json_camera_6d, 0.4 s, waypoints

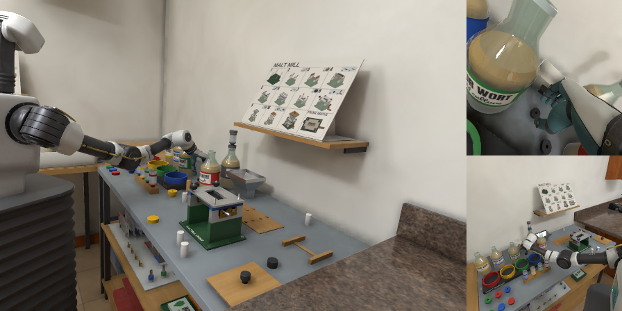R -174 82 1498, -1 96 29, 74 -19 65, 36, tips 15 21 125, 21 72 125, 4 72 125, -13 72 122, -28 74 109. Base. Camera 471, 8 -97 -22
{"arm": {"position": [-0.174, 0.082, 1.498], "rotation": [-0.677, -0.215, 0.704, 0.736, -0.188, 0.650], "gripper": 0.036, "thumb": [0.015, 0.021, 0.125], "index": [0.021, 0.072, 0.125], "middle": [0.004, 0.072, 0.125], "ring": [-0.013, 0.072, 0.122], "little": [-0.028, 0.074, 0.109]}, "base": [0.000, 0.000, 0.000]}

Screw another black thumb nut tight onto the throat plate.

{"arm": {"position": [-0.174, 0.117, 1.507], "rotation": [-0.677, -0.214, 0.704, 0.736, -0.186, 0.651], "gripper": 0.025, "thumb": [0.015, 0.027, 0.125], "index": [0.021, 0.068, 0.125], "middle": [0.004, 0.067, 0.125], "ring": [-0.013, 0.066, 0.122], "little": [-0.028, 0.069, 0.109]}, "base": [0.001, 0.000, 0.000]}
